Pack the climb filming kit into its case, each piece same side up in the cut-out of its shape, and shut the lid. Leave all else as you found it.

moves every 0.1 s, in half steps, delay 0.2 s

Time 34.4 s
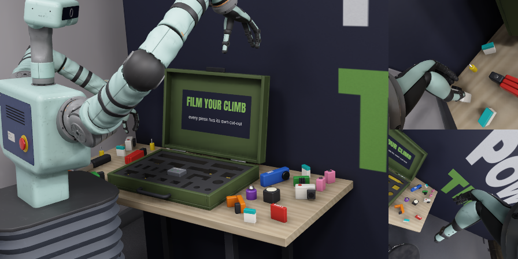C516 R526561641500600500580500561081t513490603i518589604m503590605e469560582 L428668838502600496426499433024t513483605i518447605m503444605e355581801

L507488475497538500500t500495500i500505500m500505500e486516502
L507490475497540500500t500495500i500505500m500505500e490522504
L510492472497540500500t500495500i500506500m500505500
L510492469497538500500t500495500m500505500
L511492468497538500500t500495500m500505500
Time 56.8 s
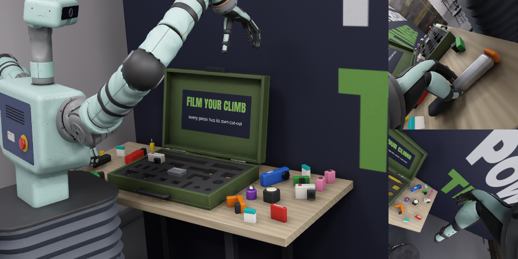C516 R526561641500600500580500561081t513490603i518589604m503590605e469560582 L390685793500600500421500561023t513479604i518443605m504442605e325589795

L501472499500498500500
L513460496499492499500
L527450494497484497500
L544446492499474496500
L556450490499468496500
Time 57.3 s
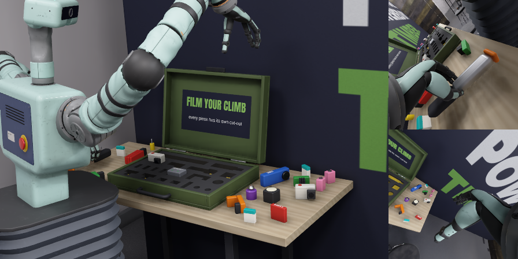C516 R526561641500600500580500561081t513490603i518589604m503590605e469560582 L394677793501600499417501556023t513479604i517443605m503443605e323586793

L561462490499466496500
L563472489499466496500
L563476489499464496500e528498513
L563480486499464496500
L562478485500466494500
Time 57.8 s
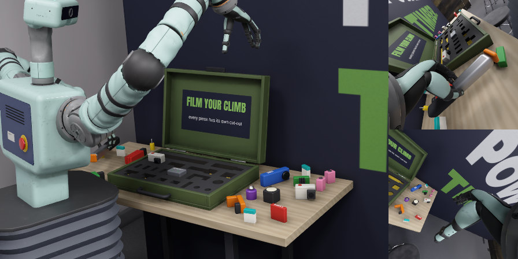C516 R526561641500600500580500561081t513490603i518589604m503590605e469560582 L411668790504600499404504526023t513479604i517443605m503443605e327584794

L563478483500464494500
L564480485500464494500
L566480486502464493500
L566480486502464493500
L566480486503464494500
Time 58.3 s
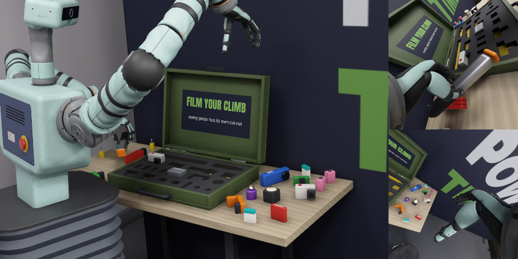C516 R526561641500600500580500561081t513490603i518589604m503590605e469560582 L429663786509600501401509493023t513479604i517443605m503443605e338588800

L566484486503464494500
L566488483503462494500
L567492482502462496500
L567494482502464496500
L566498481504464496500e601528492
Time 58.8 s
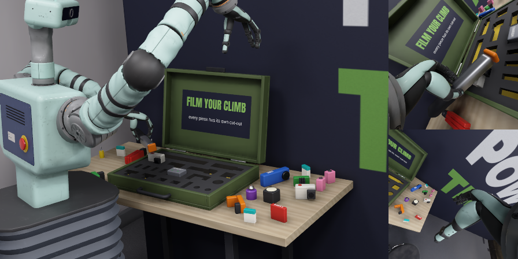C516 R526561641500600500580500561081t513490603i518589604m503590605e469560582 L449660782512599506409514460023t513479604i517443605m503443605e359598803

L569500481504464496500
L569504481504464496500
L566512481504464499500
L562522479504468499500t501476492
L553530481504472499500
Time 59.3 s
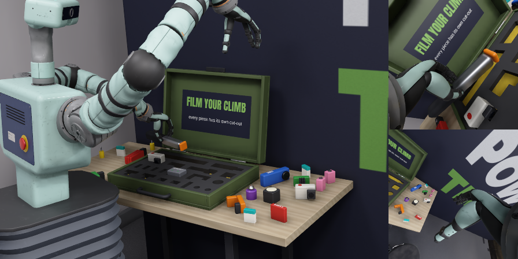C516 R526561641500600500580500561081t513490603i518589604m503590605e469560582 L469661777512598514428518433023t513479604i517443605m503443605e387605798

L540534488503478497500
L526534493501486499500
L509528498500492500500
L497520500e509508492
hold
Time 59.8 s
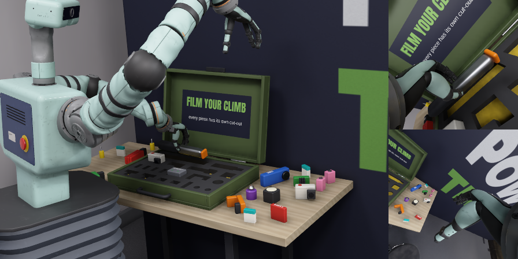C516 R527561641500600500580500561081t513490603i518589604m503590605e469560582 L480670774511598517441520422023t512479604i517443605m503443605e401614789

hold
L497498500
hold
hold
hold
L496496501
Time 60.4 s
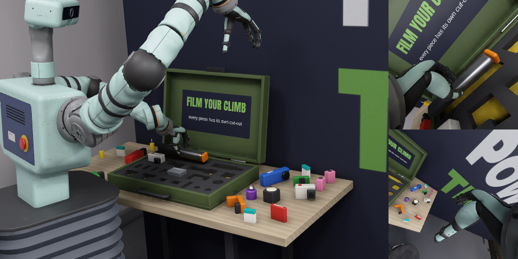C516 R526561641500600500580500561081t513490603i518589604m503590605e469560582 L480671774511598518442520421023t512479604i517443605m503443605e401614789

hold
L496496501
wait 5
L497500500
L499504501501500499500
L497508503
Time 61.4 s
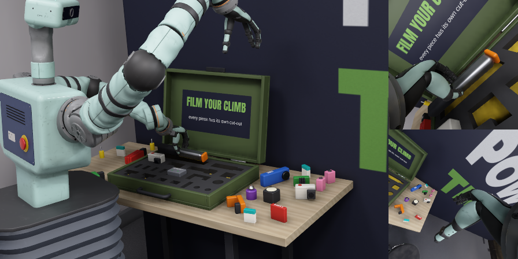C516 R526561641500600500580500561081t513490603i518589604m503590605e469560582 L479671774511598517442520421023t512479604i517443605m503443605e401614789

L497508500
L499504499
L499500499
L497502500497500497500
L496504501497500494500
